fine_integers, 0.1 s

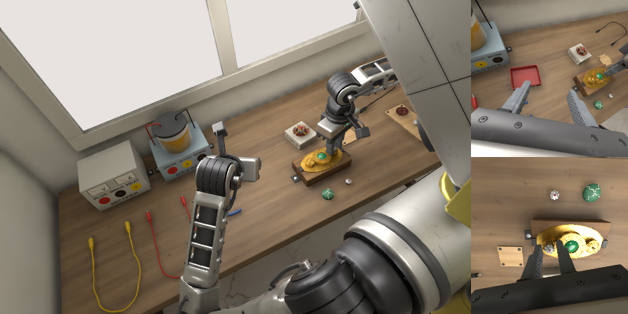R 395 -118 69, 0 1 -100, -16 99 1, 25. L 425 152 173, 52 -46 -72, -66 -75 1, 66. Base. Camera 4 308 737, 61 -20 -77, -49 -86 -16
39546,-11758,6851,-2595,31287,82,2494,42526,15235,17328,25144,-9396,10189,6587,0,0,0

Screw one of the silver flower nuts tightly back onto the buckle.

39570,-11762,6850,-5575,30890,-50,79,42528,15237,17334,25144,-9396,10190,6587,-12,0,0
